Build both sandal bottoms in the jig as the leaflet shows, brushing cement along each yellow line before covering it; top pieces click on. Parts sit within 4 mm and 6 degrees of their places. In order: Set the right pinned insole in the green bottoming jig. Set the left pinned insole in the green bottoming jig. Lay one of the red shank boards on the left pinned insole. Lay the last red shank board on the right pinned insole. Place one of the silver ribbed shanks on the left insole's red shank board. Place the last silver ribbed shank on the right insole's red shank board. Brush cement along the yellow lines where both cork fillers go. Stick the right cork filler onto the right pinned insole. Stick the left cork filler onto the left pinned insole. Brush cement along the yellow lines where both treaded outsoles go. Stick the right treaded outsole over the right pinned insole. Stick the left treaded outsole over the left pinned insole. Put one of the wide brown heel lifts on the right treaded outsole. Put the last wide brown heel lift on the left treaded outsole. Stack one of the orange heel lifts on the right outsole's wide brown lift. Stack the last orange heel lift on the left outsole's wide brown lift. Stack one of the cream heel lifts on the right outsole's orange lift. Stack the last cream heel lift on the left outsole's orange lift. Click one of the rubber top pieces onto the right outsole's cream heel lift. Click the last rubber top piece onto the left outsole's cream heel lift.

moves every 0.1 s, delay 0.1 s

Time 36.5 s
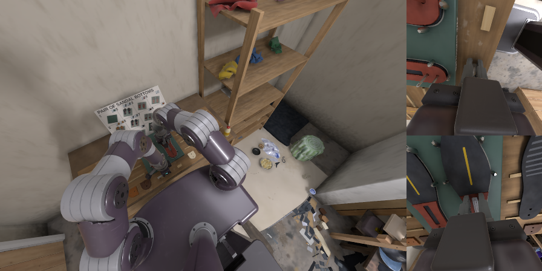C559 R435715362496600505583500556021e471603333 L442721311500600499556499417011e444595301

Le494499506
hold
hold
R501488501 L499491501500498500500
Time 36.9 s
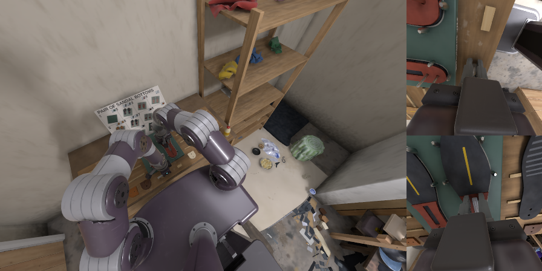C559 R435715363496600505583500556021e471603333 L442721311500600499556499417011e444595301

R503474501500500501500 L496479504500495500500
R510467501502501503500 L487470512500483500500
R518470501504502504500 L479470518499473501500
R514481502503501503500e512480490 L484480515499479501500e482482501
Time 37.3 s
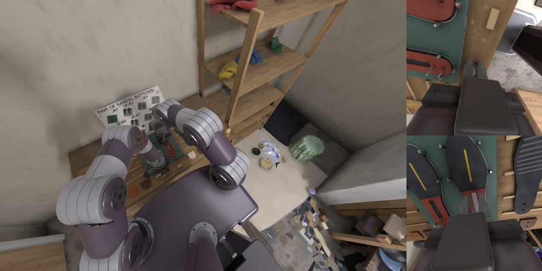C559 R438704363493599508584501555021e475591332 L438711315500600500569499427011e440585301

hold
hold
R501502501 L501502501500500500500
R502501501500500500540 L500501501
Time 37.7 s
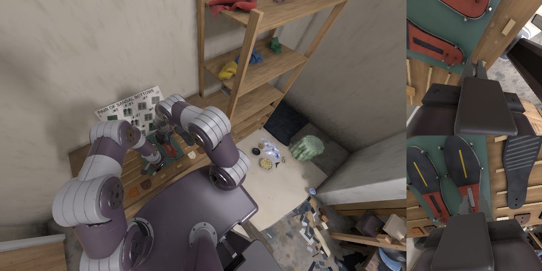C559 R440701363492599510584502555021e477590331 L435708317500600499577499437011e439584301

R517501502503502504540 L490494509500488500500
R538500503508504510530 L477484520500472500500
R552500505512506511500 L469484526500462500500
R555499507512507510500 L467492526500461501500
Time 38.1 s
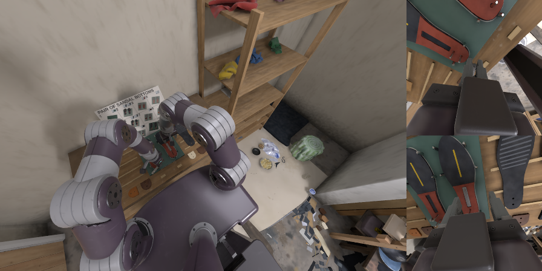C559 R447701363486598515585504552066e483587330 L431705321500600499588499452011e436582301

R545500506509506509500 L471500522500467501500
R533502505507505505500e527504482 L479503516500477501500
R525503506505504502500 L487505512500485501500
R522501509505504501500 L490507510500489501500
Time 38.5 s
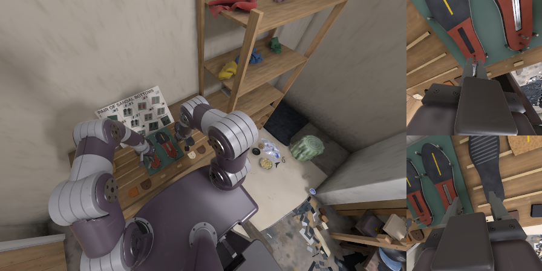C559 R465703363477592532589507545066e499588322 L418704330500600499600500500011e427586303

R523504503503504502500 L491508509500489500500
R521502502503503502500 L490505509501489500500
R520502502504503502500 L490506508500488500500
R531502504507506503500 L485510513500481501500
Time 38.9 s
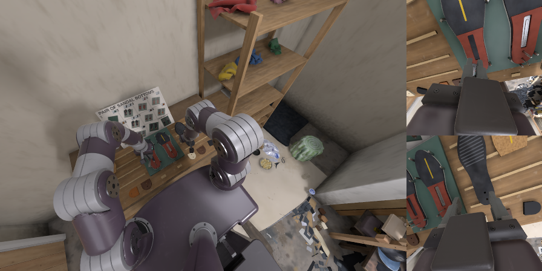C559 R472703365476590538591507541066e502588323 L415707333500600499599500514011e425589304

R547502505511510504500 L479516517500472501500
R558502506514514504500 L479516517500472500500
R561502507515516503500 L483513514500478500500
R562503507515517502500 L490509509501487501500
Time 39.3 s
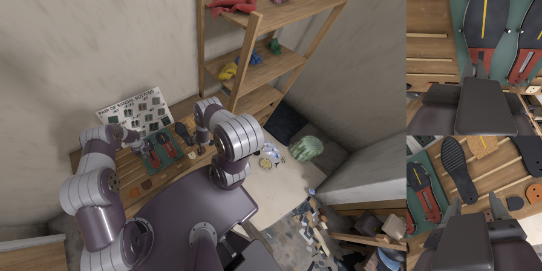C559 R492703366478580556596507528066e511590328 L406712339500600498587501549011e420598306

R563503507515518501500
R564503506515519500500
R564503506514519498500
R562504505514519497500
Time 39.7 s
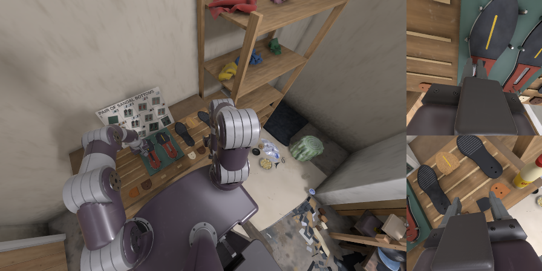C559 R517703368494566575600505505066e524599334 L404714341500600499583501556011e420599306

R559504505513519496500e526532526
R549503504511516496500e521527523
R536504504508512497500
R521502502505507498500
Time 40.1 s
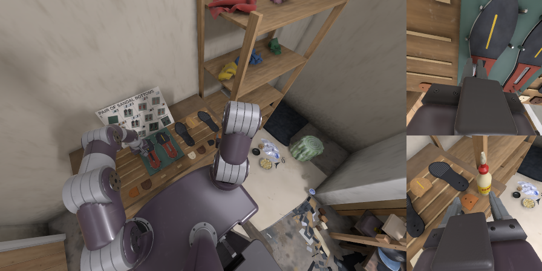C560 R539702369515553584598501482066e536608339 L404713340500600499583501556011e419599305

hold
hold
R501503502
hold
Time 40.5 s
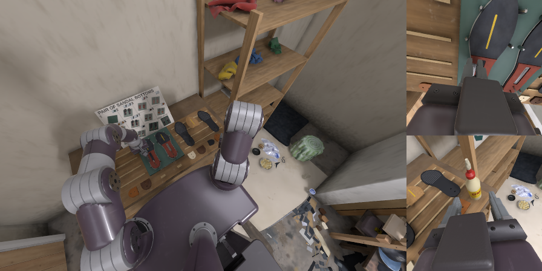C559 R542702369519550584598500478066e537609339 L404713341500600499583501556011e420598305

R503507509 L505502504501500500500
R504512519 L511504508503500502500
R506518529 L513506510503500502500
R508522534 L511506508503500502500
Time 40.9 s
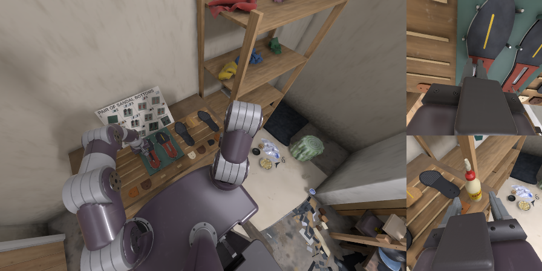C559 R543704373519550585598500478066e537610340 L406713342499600501583501556011e421598306

R508522534 L507507506
R507520532 L503508503
R505517526 L501508501
R504513520 L500507501
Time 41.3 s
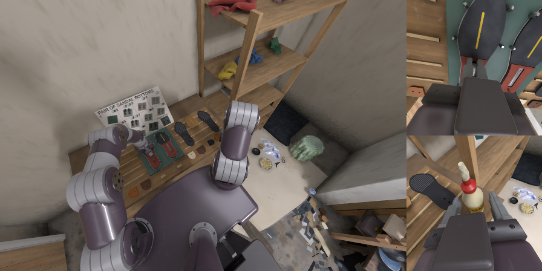C559 R546713388519550585598500478066e537618344 L409716344497600504583501556011e423601307

R503508512 L500505501
hold
R501503501
hold
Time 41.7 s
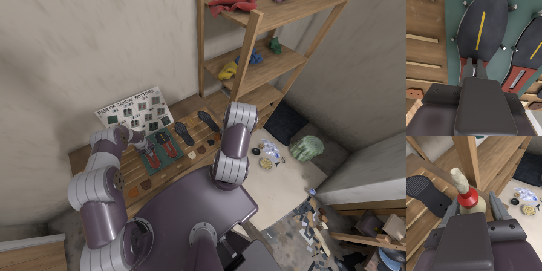C559 R547715392519550584598500478066e537619345 L409717344497600504583500556011e423602307

R501502501500500500472 L501501501500500500510
R501502501
hold
hold
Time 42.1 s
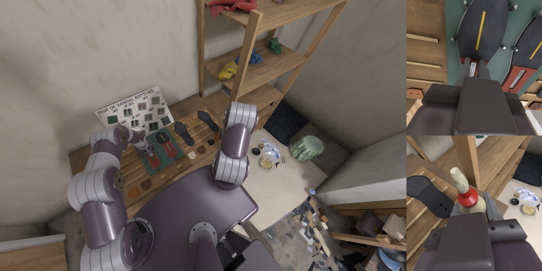C559 R547715392519550585598500478044e537619345 L409717344497600504583500556021e423602307

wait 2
R501503501500500500490
hold
R501494501 L498494501
R500482501 L494486499
R493474501500496496500 L481485494
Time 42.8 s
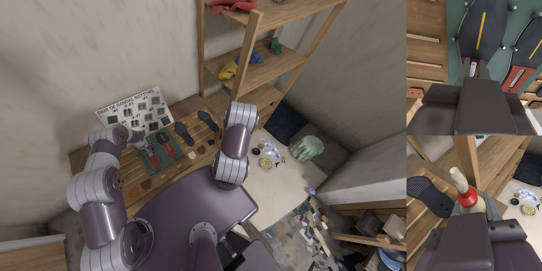C560 R547713392519550585598500478043e537618345 L408715344497600504583500556021e423601306

R481473499500490491500 L465493488499500500540
R463479498501482483500 L454499485498500499540
R446488497502474476500 L450501484498500499540
R437494497503469471500 L451501483498499500533
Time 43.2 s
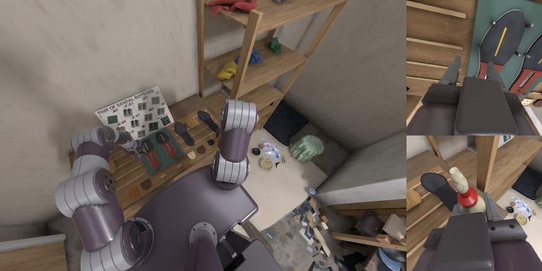C559 R536703391512547587598483496043e532609345 L393712339498600503583500556072e414597303

R435496496504468470500 L451500483
R434496495506468470500 L452499483499500500500
R434495494508469470500 L452500482
R433495494510469470500 L451499482499500500500
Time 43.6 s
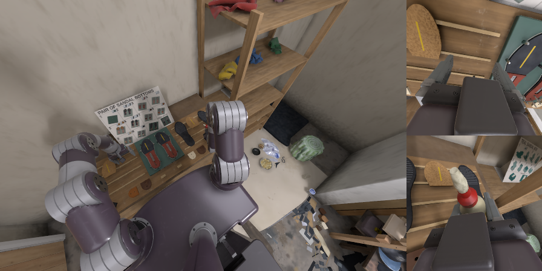C559 R505700388489540591570438536043e512610343 L370711330500600501583500556094e399601295

R433496494511469470500 L451499482498500500500
R433496494513470471500 L454499483
R433495494515471472500 L457500484498499500500
R433494494517471472500 L466500487
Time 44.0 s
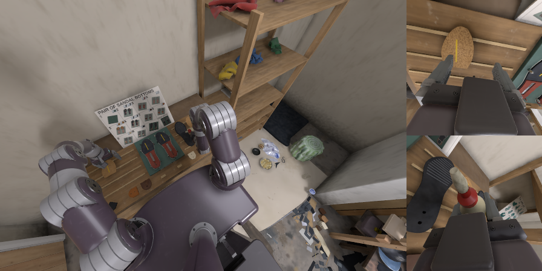C559 R477697386467534588519411542043e497610339 L351711323501600499583500556094e390607289

R432495493518471473500 L476500491
R433495493519472474500 L488500496
R434495492521473475500
R434494492523473477500 L501500500
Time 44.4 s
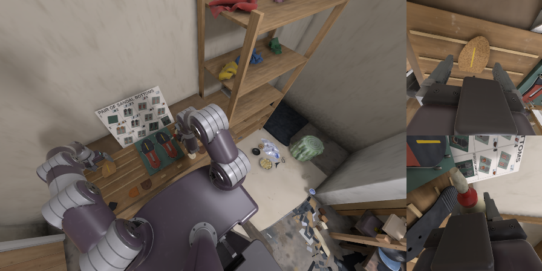C559 R449695383446528579471405514043e486611334 L344711321501600499582500557094e387610287

R433495491524474478500
R432494491526474479500
R433494491528475480500
R434494491529475482500
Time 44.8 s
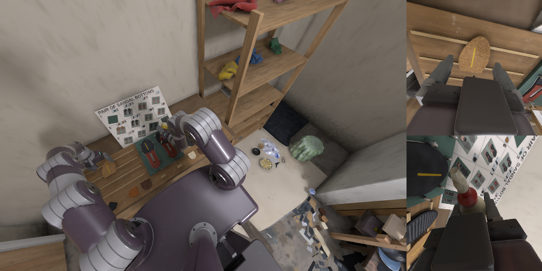C559 R425692380429522567448419472043e480613332 L344710321500600499582500557094e387610287

R434494490529476483500
R435494490530477485500
R435494490532477488500
R440497490532478490500
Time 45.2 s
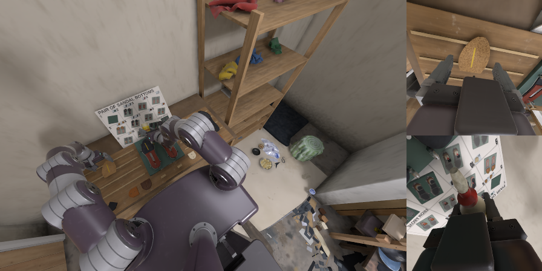C559 R397690376414516549449454427043e473619330 L344710321500600499582500557094e387610287

R448502491530480491500
R462510494521486493500
R475518498511492496500
R487521501
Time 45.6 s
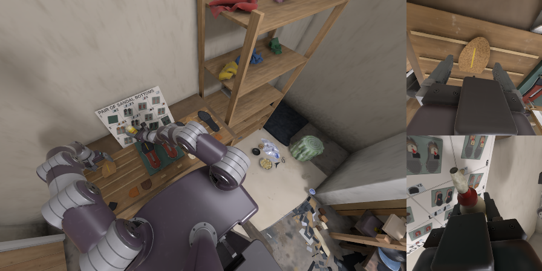C559 R377692374406512532466489406043e469631330 L344711321500600499582500557094e387610287

R495521502
R499515501
hold
hold
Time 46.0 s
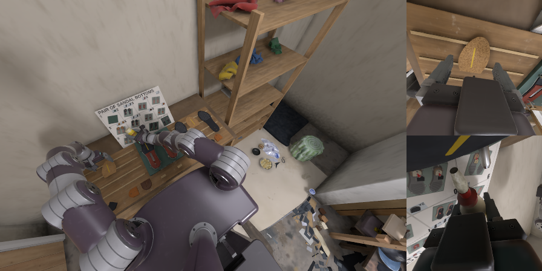C559 R373699374406512531468491406043e470644328 L344711321500600499582500557094e387610287

hold
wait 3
R503499500 L502499499
hold
L502499499
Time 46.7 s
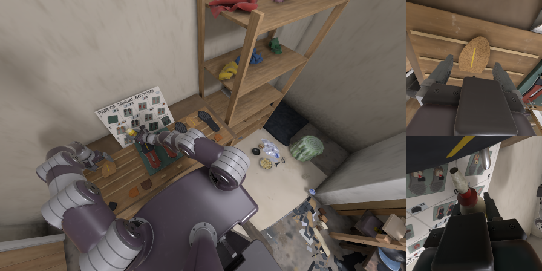C559 R374699374406512531468491406043e470644328 L344710321500600499582500557094e387610287

hold
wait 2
R502501499
R502502499
R502502499
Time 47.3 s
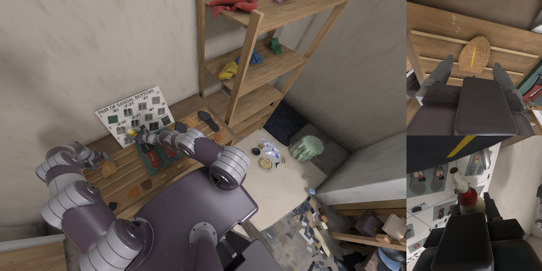C559 R374699374406512531468491406043e470644328 L344710321500600499582500557094e387610287

hold
R502501500
hold
R502501500
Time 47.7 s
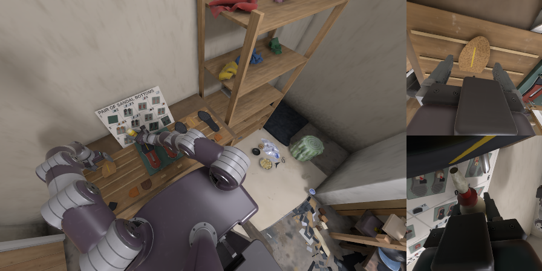C559 R374700374406512531468491406043e470645328 L344710321500600499582500557094e387610287

R501501500
hold
R502501500
R502501500
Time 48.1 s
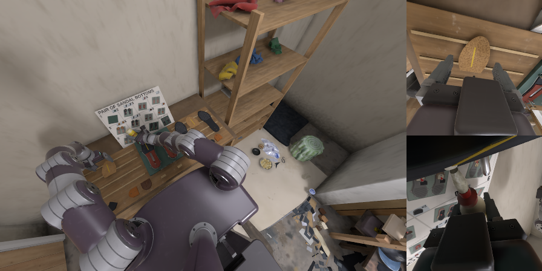C559 R374700374406512531468491406043e470646328 L344710321500600499582500557094e387610287

R502502500
R502500499
hold
R502499500
hold
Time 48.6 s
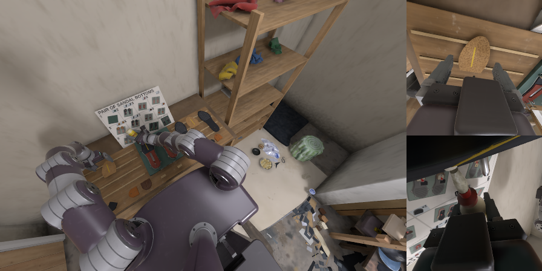C559 R374700374406512531468491406043e470645328 L344710321500600499582500557094e387610287

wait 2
R502501499
R504501497
R506501494
R508501491
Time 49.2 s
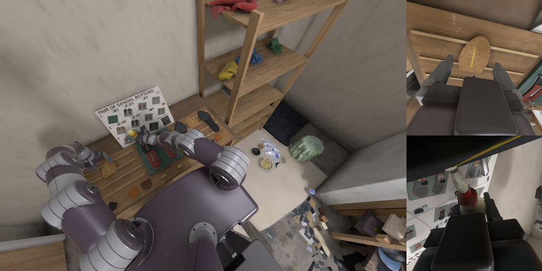C559 R375700373406513531468491406043e470644328 L344710321500600499582500557094e387610287

R509501489
R509501489
R509501489
R509501490
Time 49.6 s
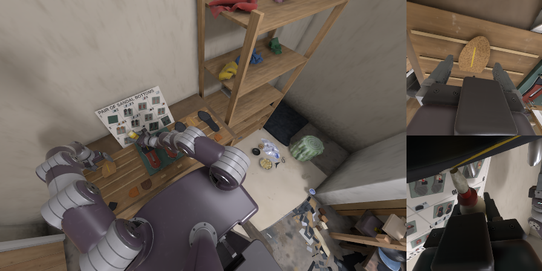C559 R377700369406513531468491406043e470641327 L344710321500600499582500557094e387610287

R509501490
R509501490
R509501489
R508501489
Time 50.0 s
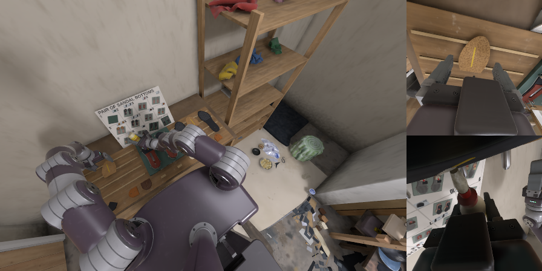C559 R381700364406513531468491406043e470637325 L344710321500600499582500557094e387610287

R508501490
R508501490
R507501493
R505500495
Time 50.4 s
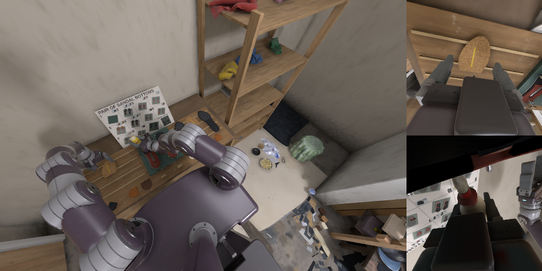C559 R383700360406513531468491406043e469635324 L344710321500600499582500557094e387610287

R503497498
R502492499
R501485500
R501482502
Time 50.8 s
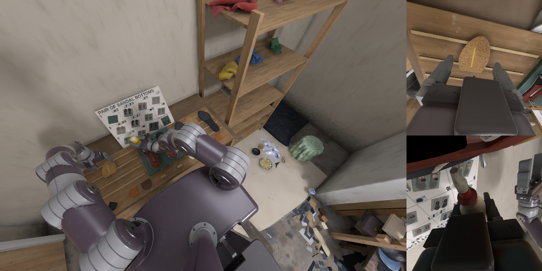C559 R384698359406512531468491406043e469633324 L344710321500600499582500557094e387610287

R506488511
R512496523
R519501535
R523502544
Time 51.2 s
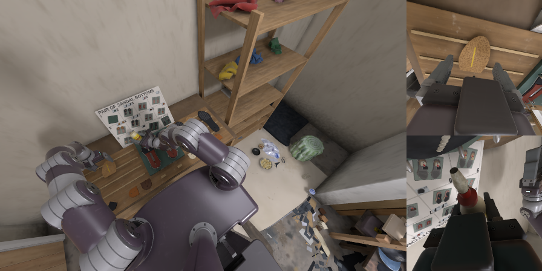C559 R388694367406512531468491406043e472629329 L344710321500600499582500557094e387610287

R525501548
R524501547
R522502542
R519505535
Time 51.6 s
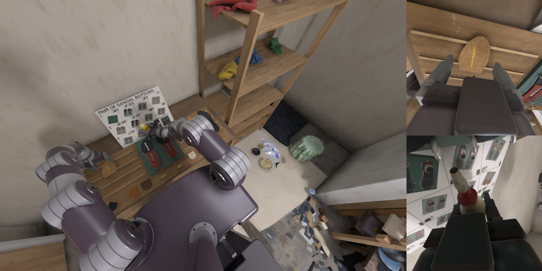C559 R398695386406512531468491406043e480633339 L344710321500600499582500557094e387610287

R512511521
R506515509
R502513502
R501509500
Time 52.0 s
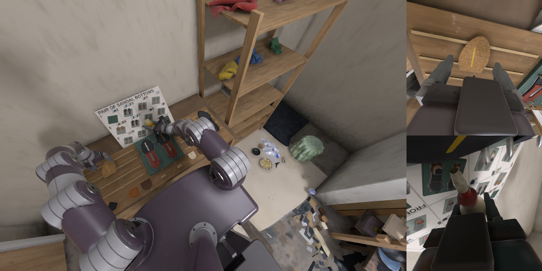C559 R401699392406512531468491406043e483638342 L344710321500600499582500557094e387610287

R502505499
R504503497
R506501493
R508501490
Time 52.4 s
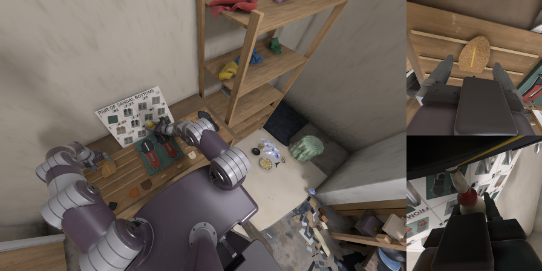C559 R401700391406512531467491406043e484640341 L344710321500600499582500557094e387610287

R508501490
R508501490
R508501490
R508501490
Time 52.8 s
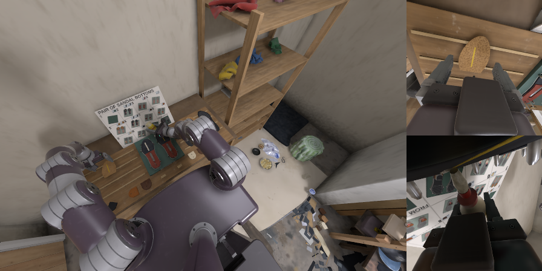C559 R404700387406513531467491406043e484637340 L344710321500600499582500557094e387610287

R508501490
R508501489
R508501490
R508501490
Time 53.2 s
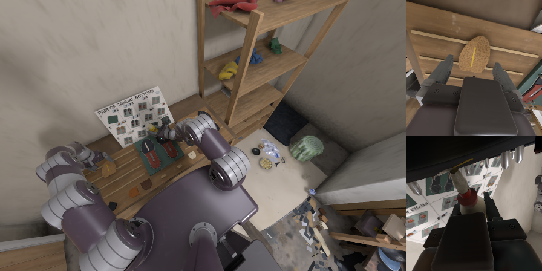C559 R407700382406513531467491406043e484634340 L344710321500600499582500557094e387610287

R508501490
R508501490
R507501493
R505501496
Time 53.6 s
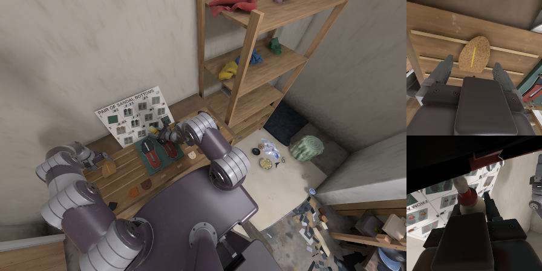C559 R410701378406513531468491406043e485632338 L344710321500600499582500557094e387610287

R502497498
R501493499
R501486501
R501483501
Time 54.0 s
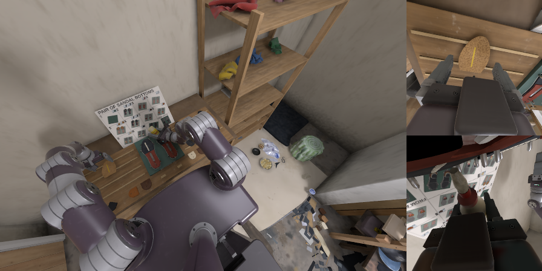C559 R411698377406512531468491406043e485629338 L344710321500600499582500557094e387610287

R501487501
hold
R501500501
hold
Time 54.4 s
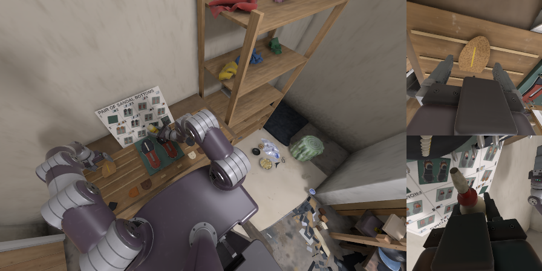C559 R411694377406512531468491406043e485625339 L344710321500600499582500557094e387610287

hold
hold
R501501501
R500502501
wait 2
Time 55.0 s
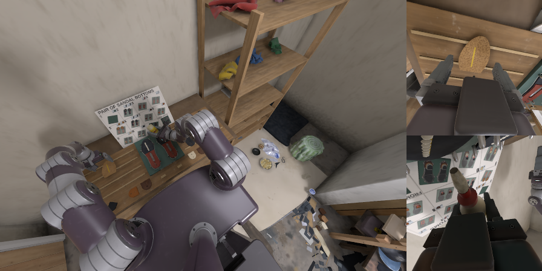C559 R410694377406512531468491406043e484626339 L344710321500600499582500557094e387610287

hold
R504490501
R509481502498502501500
R523483504487509504500
R537492507475516508500
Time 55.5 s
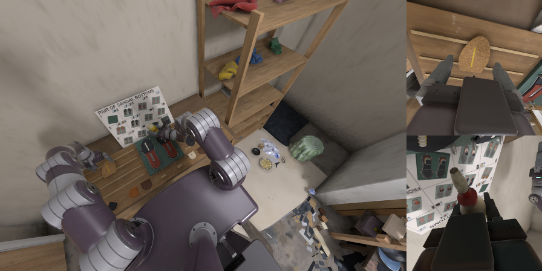C559 R413690378407512533465488407043e486619339 L344710321500600499582500557094e387610287

R549501509468521511500
R554507510466523512500
R556509509467524514500
R556508509469524517500
